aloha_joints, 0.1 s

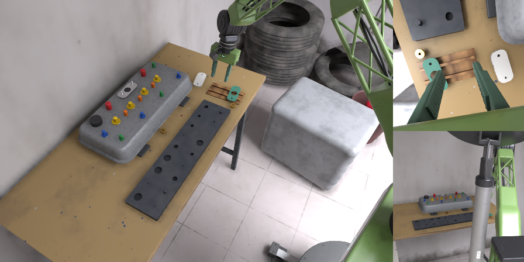R joints 10 47 93 17 45 -130, 911 -106 90, -1 21 -98, 95 29 5, 50. Torso joints 623. Camera 302 666 933, 44 -46 -77, -72 -70 0
[0.183, 0.813, 1.617, 0.301, 0.786, -2.278, 0.48, 0.623]

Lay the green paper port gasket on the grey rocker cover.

[0.178, 0.779, 1.735, 0.099, 0.646, -2.202, 0.48, 0.623]
